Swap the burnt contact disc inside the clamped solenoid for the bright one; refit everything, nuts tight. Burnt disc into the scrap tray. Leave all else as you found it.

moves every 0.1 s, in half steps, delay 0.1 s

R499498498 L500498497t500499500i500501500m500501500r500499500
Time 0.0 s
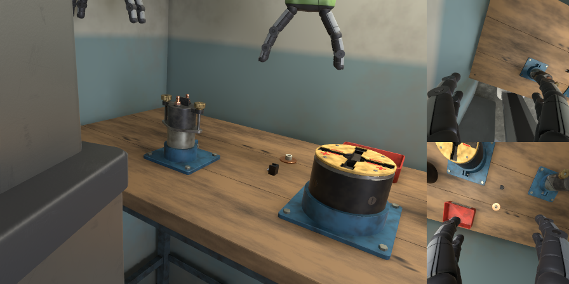C519 R545510421500600500404500526126t518426647i518574647m482574647r482426647e525463348 L443496441500600500596500474126t518574647i518426647m482426647r482574647e427461370

R492498491500492500500t500506500i500494500m500494500r500506500 L510500499500524500500t500494500i500506500m500506500r500494500
R483500480500478500500t500512500i500489500m500489500r500511500e493512485 L524500503500560500500t500488500i500512500m500512500r500488500e505502506
R472504466500460500500t500511500i500489500m500489500r500511500 L534500506500584500500t500489500i500512500m500512500r500488500
R460508453500442500500t500509499i500489499m500489499r500511499 L538500505500594500500t500491500i500511500m500511500r500489500
R452514444500428500500t500506500i500489500m500489500r500511500 L539502503500598500500t500494500i500511500m500511500r500489500
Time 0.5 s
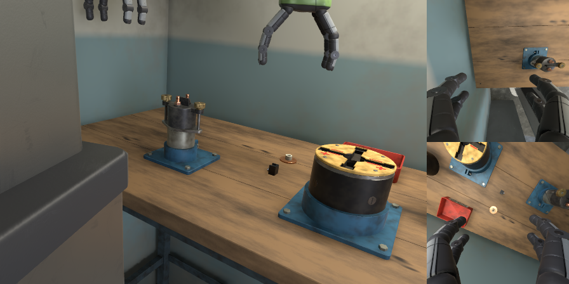C519 R540511416500600500400500504109t518438647i518562647m482562647r482438647e523465344 L448497442500600500574500432108t518562647i518438647m482438647r482562647e428461372

R448524439500420500500t500505500i500489500m500489500r500511500 L539504503500600500500t500495500i500511500m500511500r500489500
R449528443500424500500t500506500i500488500m500488500r500512500 L539504503500600497500t500495500i500511500m500511500r500489500
R459530451498434501500t500507500i500489500m500489500r500511500 L541506502500600497500t500493500i500511500m500511500r500489500
R469528463498448501500t500508500i500489500m500489500r500511500 L540508500500600500500t500492500i500511500m500511500r500489500e516502510
R478520474498462501500t500508500i500488500m500488500r500512500 L540510500500600500500t500492500i500511500m500511500r500489500e515496505
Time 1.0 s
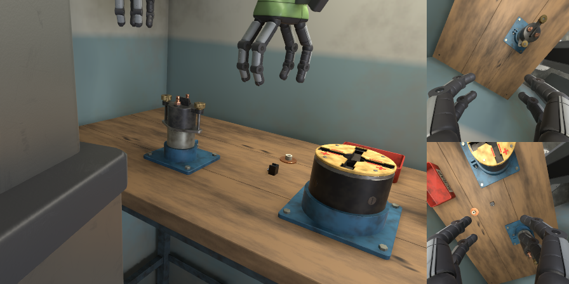C519 R528518402500600500420500440082t518448647i518546647m482546647r482454647e517469328 L459498443500600500487500401083t518553647i518454647m482454647r482546647e433463376

R487512485500478500500t500508500i500488500m500488500r500512500 L538512499502600499500t500491500i500512500m500512500r500488500e513496502
R494506492500492500500t500509500i500488500m500488500r500512500e499504496 L536512496502600499500t500491500i500512500m500512500r500488500e513494500
Rt500509500i500488500m500488500r500512500 L535514491500600500500t500491500i500512500m500512500r500488500e513496500
Rt500511500i500489500m500489500r500511500 L533514493500600500500t500490500i500512500m500512500r500488500e514500501
Rt500512500i500494500m500494500r500506500 L533516493500600497500t500488500i500506500m500506500r500494500e511502501
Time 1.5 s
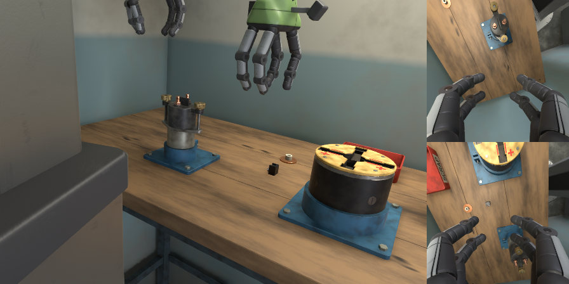C519 R525520400500600500429500429052t518461647i518529647m482529647r482471647e516470324 L470502442499600500412499452052t518539647i518471647m482471647r482529647e437462376

Rt500512500i500495500m500495500r500505500 L532514491500600497500t500488500i500505500m500505500r500495500e511504501
Rt500505500i500498500m500498500r500502500 L531516490500600500500t500494499i500502499m500502499r500498499e514514501
Rt500509497i500483495m500483495r500517495e500502503 L529518488500600500500t500490497i500517495m500517495r500483495e514522501
Rt500503500i500499500m500499500r500501500 L529518488502600499500t500497500i500501500m500501500r500499500e513518500
Rt500506499i500493498m500493498r500507498 L527518488502600499500t500493499i500508498m500508498r500492498
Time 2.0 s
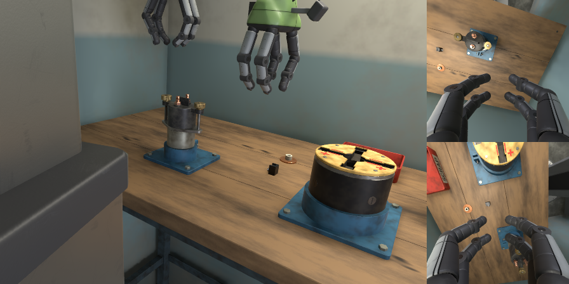C519 R526520400500600500429500430025t518475646i518517645m482517645r482483645e516470324 L479507440500600500410500544025t518524645i518483645m482483645r482517645e441465376

R499498498t500501501i500507502m500507502r500493502 L524522485500600500500t500500501i500493502m500493502r500507502
L524522485500600500500
L524522488500602500500
L522522486500600500500
L522522486500600500500
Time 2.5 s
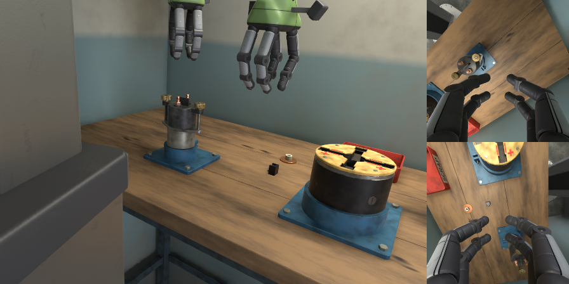C519 R526520400500600500429500430028t518477646i518521647m482521647r482479647e517470324 L486513437499600500484500599028t518523646i518479646m482479646r482521646e444471376

Ri500501500m500501500r500499500 L522522486500600497500r500501500
L520524486500596497500
L515522487500590500500
L511514491500566500500
L505504496
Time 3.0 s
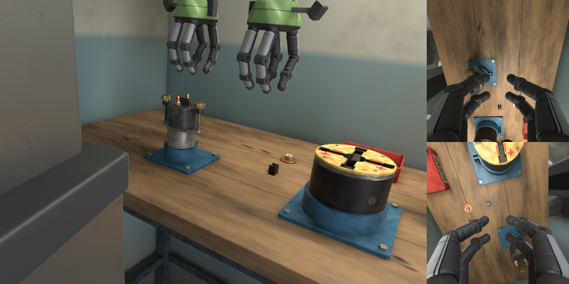C519 R526520400500600500429500430029t518477646i518522647m482522647r482478647e517470324 L491520434500600500566501575029t518523646i518478646m482478646r482522646e447479375

L500500497502506499500
L497500497
hold
hold
hold
L499498498
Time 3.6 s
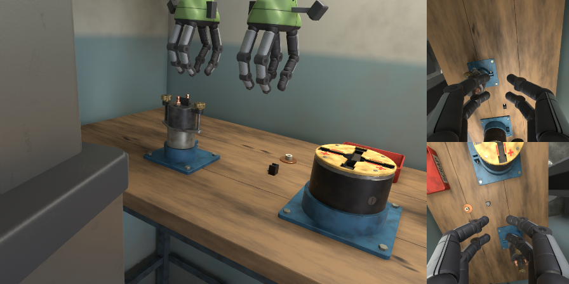C519 R526520400500600500429500430029t518477646i518522647m482522647r482478647e517470324 L492520434500600500571500570029t518523646i518478646m482478646r482522646e447480375

R497498497 L497496497
hold
hold
hold
B499500502
B496501513
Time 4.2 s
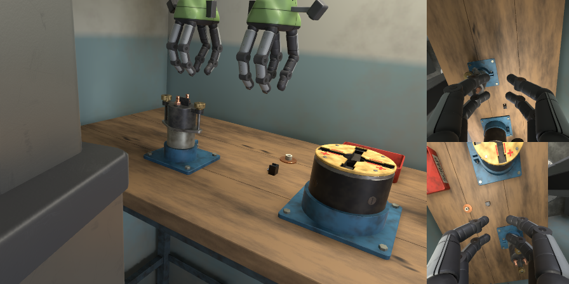C519 R525520400500600500429500430029t518477646i518522647m482522647r482478647e516470324 L492520433500600500571500570029t518523646i518478646m482478646r482522646e446480375

B491501530
L495498497500500500500 B487501545
R495496494 B485501550
L496496495 B487502545
B491502530
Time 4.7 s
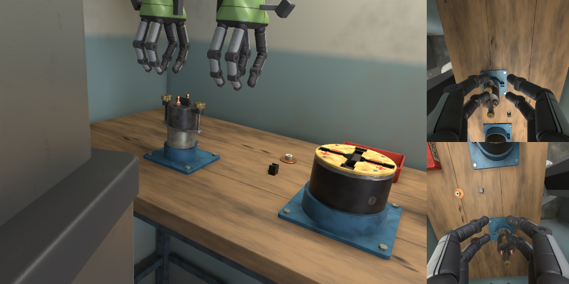C519 R510520402500600500439500421029t518477646i518522647m482522647r482478647e513470325 L472520431500600500561500579029t518523646i518478646m482478646r482522646e437480367

hold
hold
hold
hold
hold
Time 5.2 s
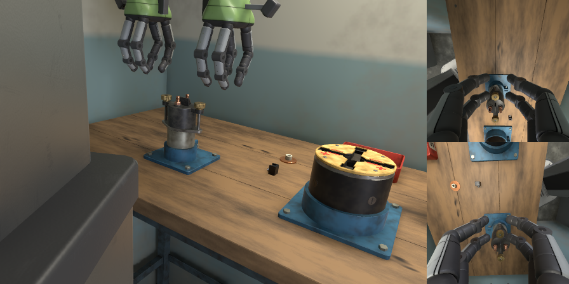C519 R507520403500600500442500418029t518477646i518522647m482522647r482478647e510470326 L467520430500600500558500581029t518523646i518478646m482478646r482522646e433480364

hold
hold
hold
hold
hold
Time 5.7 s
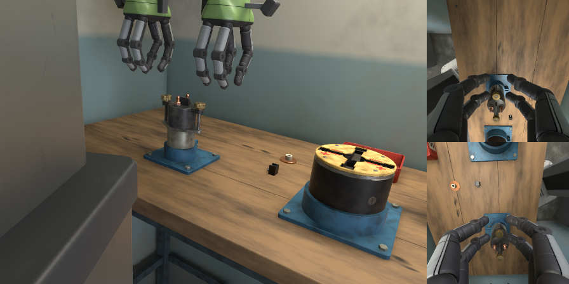C519 R506520402500600500442500418029t518477646i518522647m482522647r482478647e510470326 L467520430500600500558500581029t518523646i518478646m482478646r482522646e433480364

R489510499500530500500i500499500m500499500e498522504 L512510492500528500500e500498500
R476520499500560500500t500505498i500491497m500491497r500509497 L524520485500558500500t500494499i500509498m500509498r500491498
R472526501500576500500t500501500i500498500m500498500r500502500 L533526483500574500500t500499500i500501500m500501500r500498500
R470528502501580502500t500506499i500491498m500491498r500509498 L535526483502580499500t500494498i500509497m500509497r500491497
R470528502501576502500t500512497i500483494m500483494r500517494 L533528483500578500500t500501501i500497501m500497501r500503501
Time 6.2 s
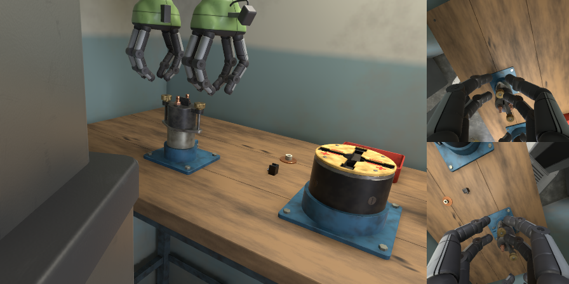C519 R501525403500600500412500452022t518480646i518518646m482518646r482482646e510476327 L473525427500600500587500549022t518520646i518482646m482482646r482518646e435481363

R473526502500568500500t500499501i500503501m500503501r500497501 L528526487500570500500
R482524500500548500500 L519524489502550499500
R490520498500522500500 L508522494502522499500
R496514498e500498500 L502514496
R499508498e502496499 L499506498e500504500
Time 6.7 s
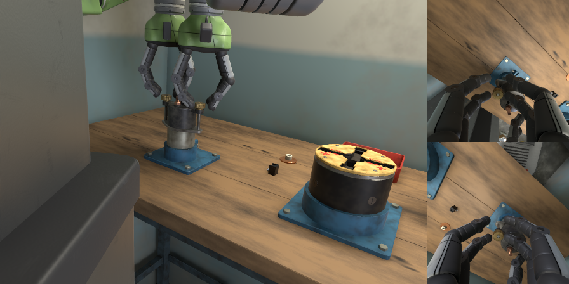C519 R497531403500600500400500493023t518480646i518519646m482519646r482480646e509483328 L478532425500600500600500506025t518521647i518480646m482480646r482520646e437489362

hold
L499500498
hold
hold
Ri500499500m500499500 Lt500499500
Rt500505500i500495500m500495500r500505500 L497498497500498500500t500495500i500505500m500505500r500495500
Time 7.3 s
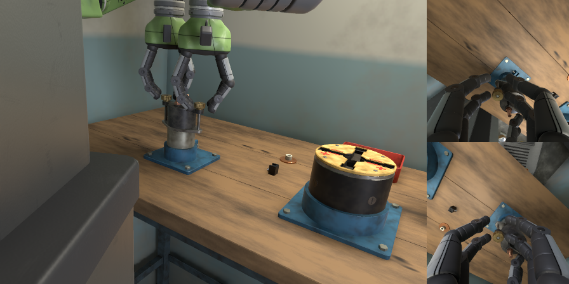C519 R497532403500600500400500493025t518479647i518520647m482520647r482479647e509482328 L478532425500600500600500507025t518521647i518480647m482480647r482521646e437490363

R500498497500498500500 Lt500495500
R500498497500494500500t500505500i500495500m500495500r500505500 L497500497500496500500t500495500i500505500m500505500r500495500
R500498497500492500500t500505500i500495500m500500499r500505500 L499500498500494500500t500495500i500505500m500505500r500500499
R500498497500490500500t500503499i500495498m500493498r500506498 L497500497500488500500t500496499i500505498m500506498r500494498
R503498497500480500500t500511495i500483493m500481492r500519492 L495500497500478500500t500489495i500517493m500519492r500481492
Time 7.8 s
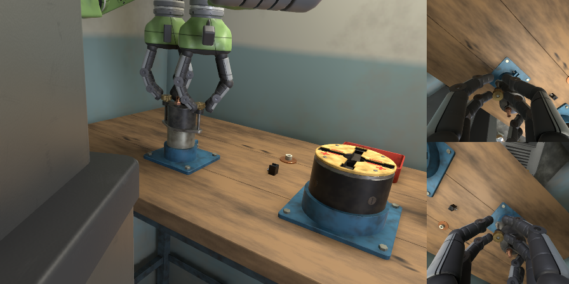C519 R497532403500600500401500489012t518486647i518514647m482518647r482483647e509482328 L478532425500600500599500511012t518513647i518486647m482483647r482518647e437490362

R506498500500446500500t500519490i500472484m500468484r500531483 L490500495500446500500t500481489i500528484m500531483r500468484
R511498504500414500500t500522486i500469479m500461476r500538476 L488498492500414500500t500480488i500529482m500535479r500464480e493504495
R512498505501400502500t500516491i500478486m500465480r500535479 L487498490500400500500t500486492i500519488m500532482r500468483
R511498509501396502500t500508495i500488493m500473487r500527487 L487498488500396500500t500494496i500510494m500523489r500477489
R509500511502396499500t500501499i500497499m500483494r500518493 L490498485500396500500t500501500i500500499m500513495r500486495
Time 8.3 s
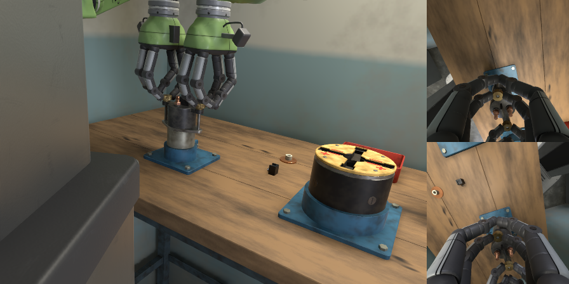C519 R500531405499600500429499429000t518493643i518503641m482513645r482487645e510479328 L475533423500600500571500571000t518506643i518496642m482485646r482516646e435491361

R506506510500396497500t500494502i500507503m500495499r500505499 L493498485500396500500t500508502i500490503m500503499r500496499
R502506512499396498500t500492502i500511504m500499500r500501500e497502515 L496498483500398500500i500490504
R499506511499398498500e499506517 L499500483500400500500i500492503e496496493
R498506510500410500500t500506497i500492496m500486494r500515494 L501500486500410500500t500492497i500511495m500519492r500481492
R495506507500426500500t500513495i500483492m500482492r500520492 L501498489500426500500t500480490i500528484m500533482r500467482
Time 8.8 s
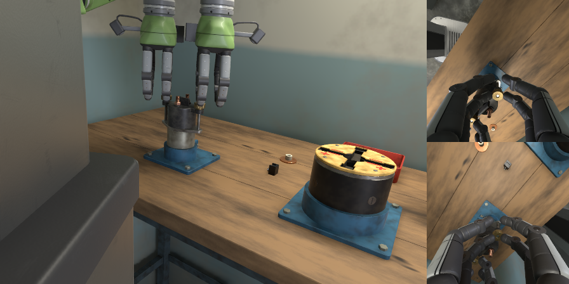C519 R501531409499600500518500402011t518485645i518513645m482512645r482487645e509477332 L474532419500600500482500598011t518514645i518487645m482483646r482517646e433489357

R496506501499458498500t500513495i500482492m500481491r500521491 L501498492500458500500t500476487i500533479m500539476r500461476
R497506497i500489494m500479490r500522490 L500498497500486500500t500485491i500521487m500536479r500465480
R499506496502498499500t500501500i500498499m500488495r500514495 L499498498t500492496i500512494m500527487r500473487
Rt500494502i500508503m500497499r500503499 Lt500499499i500502499m500518492r500482493
Rt500492503i500510504m500499500r500501500 Lt500506501i500493503m500508497r500492497
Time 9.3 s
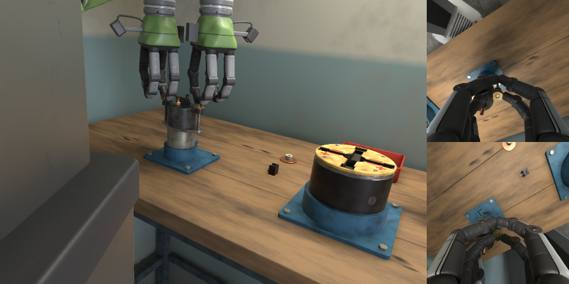C519 R500531410499600500543501410000t518492643i518505642m482512645r482487645e509476333 L474532418500600500457500590000t518507642i518496641m482485646r482516646e433488356

Rt500494502 Lt500508503i500488505m500504499r500496499
Rt500507497i500490496m500486494r500515494 Li500490504r500496499
R499500498500500500500t500520490i500474485m500473485r500529484 Lt500503502i500494502
Rt500519490i500473484m500472484r500530483 Li500499500
Ri500481488m500471483r500531483 Lt500499500i500501500
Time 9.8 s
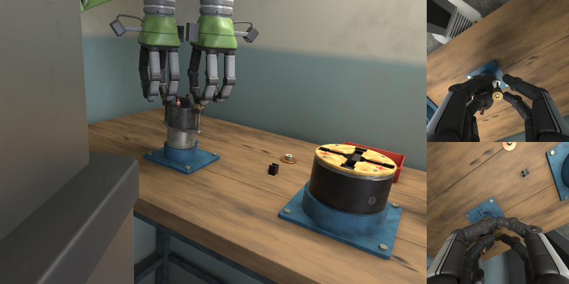C519 R501531410499600500544501410000t518493642i518504641m482512645r482487645e509476333 L474532418500600500457500590013t518515645i518486645m482483647r482517646e433488356

Ri500481488m500470482r500532482
R499500498500504500500t500511493i500483489m500471483r500530483 L499500498500502500500r500496499
R499504496499508498500t500502498i500495496m500482491r500519491 L497500500500508500500t500502500i500498500m500502499r500498499
R499506493499528498500t500489503i500512504m500499499r500501499 L497500503500526500500t500506501i500494501m500498500r500502500
R500506487499564498500t500483504i500521506m500508501r500493501 L496500508500562500500t500507501i500492501m500496500r500504500
R500506482500594500500t500485504m500510502r500491502 L498500513500592500500t500505501i500494501
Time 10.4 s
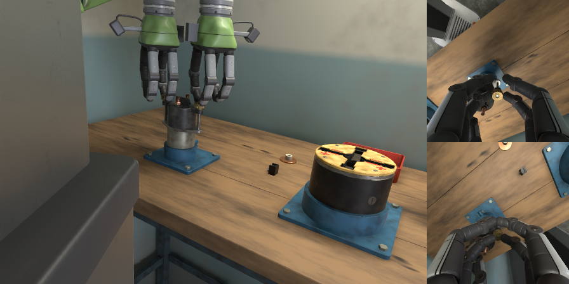C519 R501531409499600500534500406000t518491642i518505641m482512645r482487645e509476333 L474532419500600500466500594015t518516646i518485645m482482647r482517646e433489356

R497506481500606500500t500492502i500512503m500511502r500490502 L499498514500604500500
R496504483499606498500i500504501m500507502r500492502 L502498514500606500500
R494498484499606498500t500501501i500500501m500501501r500497501 L506498513500606500500
R490498485500604500500i500499500m500499500r500501500 L509498511500604500500
R487500488500604500500m500498500 L511498507502604499500
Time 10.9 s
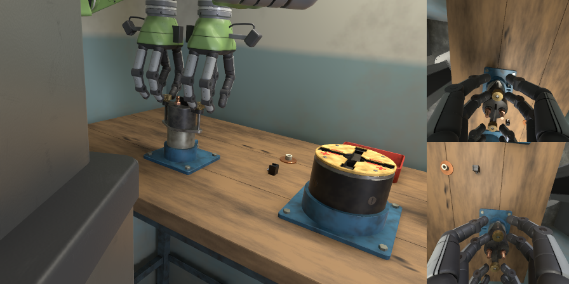C519 R500532405500600500444500417030t518477646i518523647m482523647r482477647e509482330 L475533423500600500556500583026t518521646i518479646m482479647r482521647e435490360

R485500489500602500500t500501500 L512498505502602499500
R486500493500592500500i500499500e498508501 L511498504500592500500
R489502496500570500500t500501500 L508498501500570500500
R495502497500536500500t500501500i500498500 L504498499502536499500
Rt500501500i500499500
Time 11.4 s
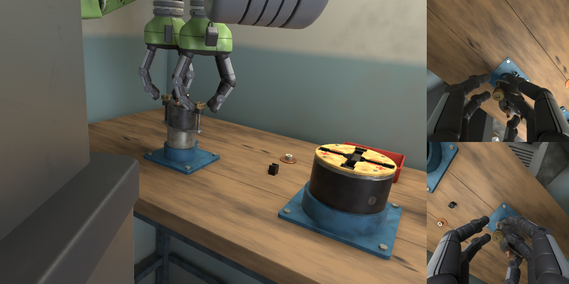C519 R497532403500600500401500489028t518478647i518522647m482521647r482479647e509486329 L478533425500600500599500511026t518521646i518479646m482479647r482521647e437491363

L499498498500500500500
hold
hold
R499498498500498500500t500505500i500495500m500495500r500505500 L500500497500498500500t500496500i500504500m500505500r500496500
R499498498500496500500m500494500 L500500497500496500500t500495500r500495500
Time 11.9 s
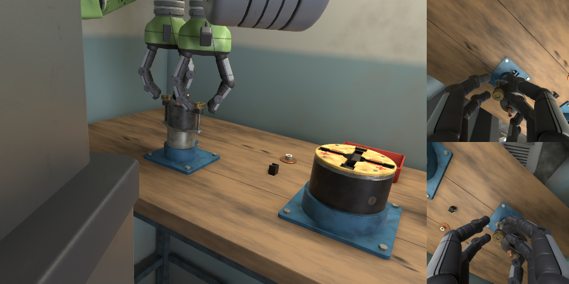C519 R497532403500600500400500494026t518479647i518521647m482521647r482479647e509486328 L478532425500600500600500506026t518521646i518479646m482479647r482521647e437491363

R500498497500494500500t500505500i500495500m500494500r500505500 L497500497500496500500i500504500m500505500
R500498497500494500500t500504500i500495500m500499500r500505500 L497498497500494500500t500495500i500504500m500505500r500495500
R500500497500490500500t500503499i500495498m500493497r500506498 L497498497500488500500t500499500i500501500m500501500r500499500
R503500497500478500500t500507497i500489495m500486494r500512495 L496500498500478500500t500497499i500504499m500506498r500493498
R507500499500446500500t500510495i500484492m500480491r500519491 L490500495500446500500t500494497i500510496m500513495r500487495
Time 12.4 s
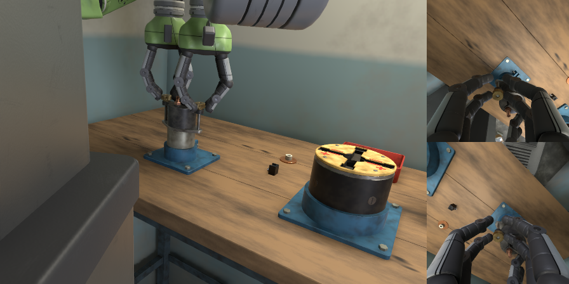C519 R497532403500600500401500488012t518486646i518514646m482518647r482483647e509485328 L478532425500600500599500513014t518514646i518484646m482483647r482518647e437491362

R511498504500414500500t500510495i500486493m500479491r500519491 L485498492500414500500t500489495i500517492m500520491r500480491
R511498507500400500500t500506497i500492496 L485498489500400500500t500490495i500515493m500520491r500480491
R509498508500398500500t500498500i500502501m500489496r500510496 L487498488500398500500t500494497i500509496
R508498509500396500500t500494503i500508504m500495499r500503499 L490498485500396500500t500499500i500502500m500515494r500484494e491500487
R505498512500396500500r500504499 L491498484500396500500t500506502i500493503m500505498r500495498e495504491
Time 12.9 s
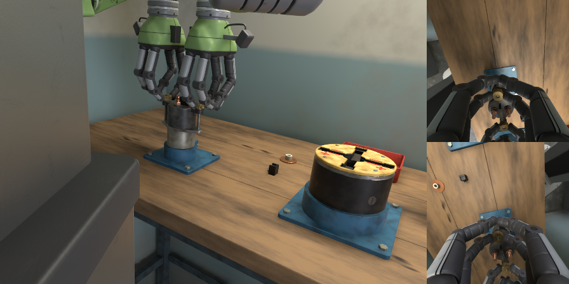C519 R500532405500600500436499423000t518492643i518505642m482516646r482484646e509482329 L475533423500600500564500577000t518507643i518495641m482484646r482516646e435490360

R503498513503396500500t500498501i500503502m500493498r500508498e499490508 L494498484500396500500t500506502i500492503m500504498e495498488
R500498513503398500500t500506497i500492496m500485494r500516494 L499498483500398500500
R498498513500410500500t500510495i500486493m500480491r500521491 L500498484500410500500t500497499i500503499m500512496r500488496
R495498510500428500500 L501500486500428500500t500491497i500512495m500519492r500481492
R495498504502458499500t500505498i500493497 L501498492500458500500t500490496i500513494m500520491r500480491
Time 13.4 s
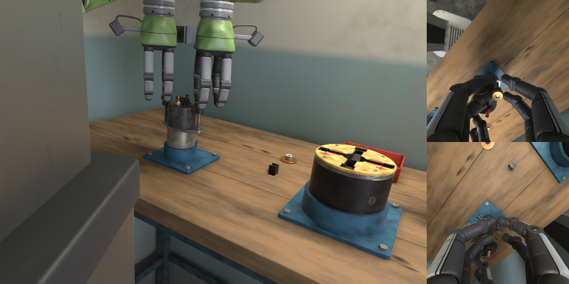C519 R501532409500600499525499403000t518492643i518505642m482515646r482483646e509478333 L474533419500600500475500597008t518512645i518489644m482483646r482517646e433489356

Rt500498501i500502501m500490496r500510496 Li500509496m500520492
R499498498500498500500t500493503i500509504m500496499r500504499 Lt500499499i500503499m500516494r500484494
Rt500494502i500508503 Lt500506502i500493503m500505498r500495498
Rt500498500i500503501m500493497r500508497e500492500 L499498498500500500500t500507502i500491503m500504499r500496499e501502502
Rt500506497i500492496m500485494r500515494 Lt500505502i500493503
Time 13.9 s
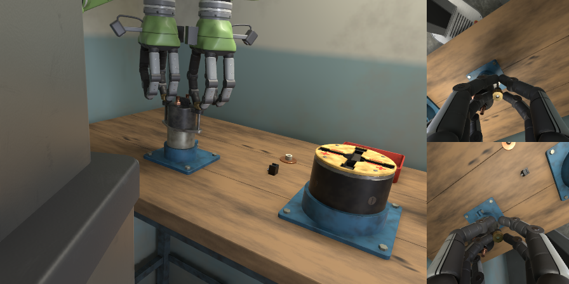C519 R500532410500600499543499410007t518487645i518510645m482516647r482483646e509477334 L474533418500600500457500590000t518509643i518494643m482484646r482516646e433489356

Rt500510496i500486494m500480491r500520492 Lt500497499i500503499m500512496r500488496
Rr500520492 Lt500491496i500513494m500519492r500481492
Rt500504499i500495498m500483493r500518493 Lt500490496i500514493m500520491r500480491
R499498496500504500500t500502500i500498499m500485494r500515494 L499498498500504500500t500495498i500508496m500518492r500482492
R499498496500508500500t500495501i500505502m500492497r500508497 L497498500500508500500t500503501i500497501m500509496r500491496
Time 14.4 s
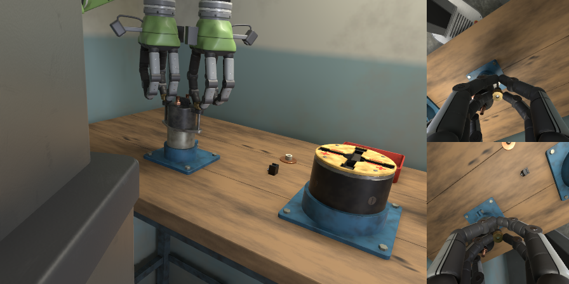C519 R500532410500600499543500410000t518492643i518504642m482516646r482484646e509476334 L474533418500600500457500590000t518508643i518495642m482484646r482516646e433489356

R501498492500532500500t500489503i500514504m500502500r500499500 L497498503500532500500t500511503i500487504m500499500r500501500
R501498486500572500500t500488503i500515504m500505500r500496500 L496498508500572500500t500513504i500484505m500496501r500505501
R500500484500596500500i500512503m500505500r500496500 L498498513500598500500t500510503i500487504m500495501r500505501
R499500483500604500500r500497500 L499498514500604500500r500504500
R496498483500606500500r500499500 L503500513500604500500m500498500r500502500
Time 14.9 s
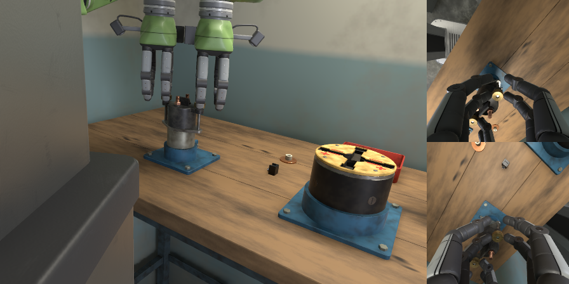C519 R501532408500600500496500400021t518481646i518518646m482519646r482480646e509479332 L474532420500600500504500600022t518519647i518482646m482481647r482520647e434489358

R493498485500604500500 L506500513502604499500
R488498486500604500500 L509498511502606499500r500499500
R487498488500606500500 L509498508500606500500
R487500490500600500500 L512498505500598500500
R486500493500588500500 L513498502500588500500
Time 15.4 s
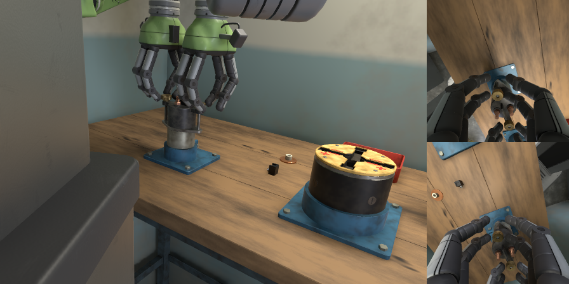C519 R499532404500600501414500449025t518479647i518520647m482521646r482479646e509484328 L476533424500600500586500551025t518521647i518480647m482479647r482521647e436490361

R489498496500562500500 L508498501502564499500
R495498497500528500500 L502498499502530499500
R497500497
hold
hold
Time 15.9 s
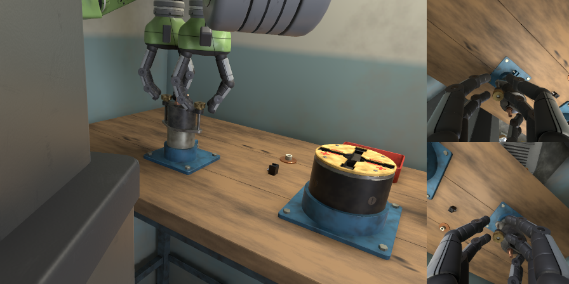C519 R497532403500600501400500494025t518479647i518520647m482521646r482479646e509487328 L478533425500600500600500506025t518521647i518480647m482479647r482520647e437490362

Rt500505500i500495500m500496500r500504500 L500498497500498500500t500494500i500505500m500506500r500495500
R500498500500496500500 L499498498500496500500
Rt500505500i500495500m500496500r500504500e500490503 L499498498500494500500t500494500i500505500r500495500e500502503
R500498497500494500500t500504500i500496500m500496500r500504500 L499500498500494500500t500499499i500502499m500502499r500498499e501506504
R500500497500488500500i500497500m500501500r500504500 L497498497500490500500t500496498i500506497m500507497r500493497e501504504
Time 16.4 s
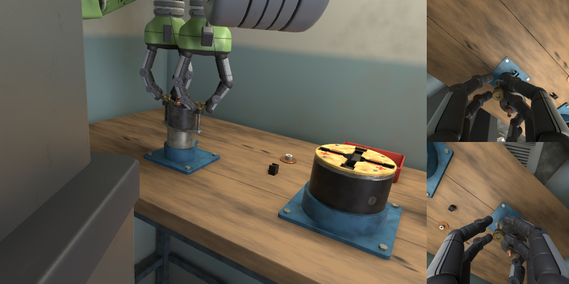C519 R497532403500600500400500491015t518485647i518516647m482518646r482482646e509486329 L478532425500600500600500509014t518515647i518484647m482483647r482518647e437491362

R503500500500478500500t500502499i500497499m500497499r500503499 L495498497500478500500t500492496i500512495m500514494r500486494e498500501
R508500501500446500500t500505497i500492496m500491496r500509496 L490500495500446500500t500488495i500517493m500520492r500480492
R510498502500414500500t500510495i500485493m500483493r500516493 L486498493500414500500m500520492r500480492
R511498504500400500500t500511495i500484492m500480492r500519492 L484498490500400500500t500495498m500519492
R511498507500398500500i500489495 L487498488500396500500t500502501i500498501m500510497r500490497
